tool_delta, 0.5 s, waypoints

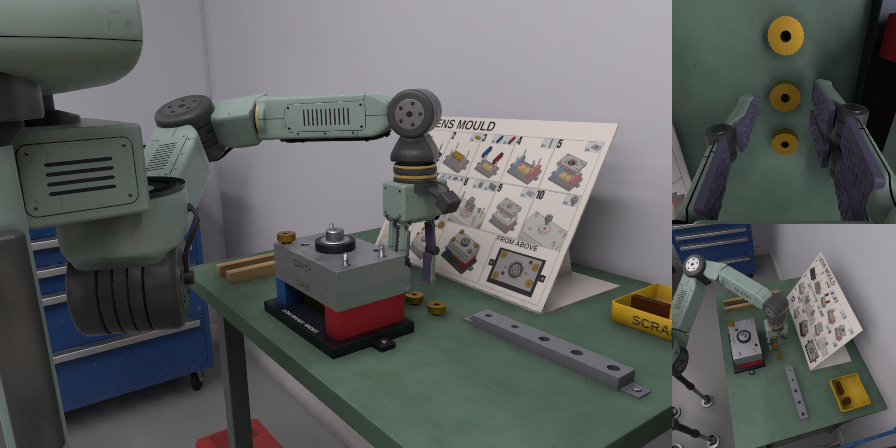R 111 290 819, 0 100 0, -84 0 -54, 44. Base. Camera 1188, -1 24 97, 100 4 0

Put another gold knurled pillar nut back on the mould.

R500501525500500500500 B500500500
